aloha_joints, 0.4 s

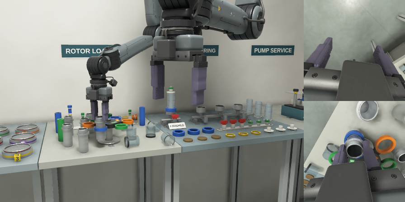R joints -17 3 1 92 -12 -74 -9, 309 -256 131, 0 0 -100, 36 -93 0, 37. L joints 13 2 4 87 6 -100 -10, 505 294 301, 0 0 -100, 0 -100 0, 94. Torso joints 756. Base. Camera 957 655 394, -71 -68 -18, -69 72 0
[0.224, 0.036, 0.066, 1.524, 0.110, -1.751, -0.180, 1.00, -0.296, 0.054, 0.018, 1.598, -0.216, -1.299, -0.157, 0.40, 0.756, 0.000, 0.000, 0.000]

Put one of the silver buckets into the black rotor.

[0.225, 0.036, 0.066, 1.523, 0.110, -1.751, -0.180, 1.00, -0.274, 0.066, 0.000, 1.520, -0.201, -1.243, -0.155, 0.53, 0.756, 0.000, 0.000, 0.000]
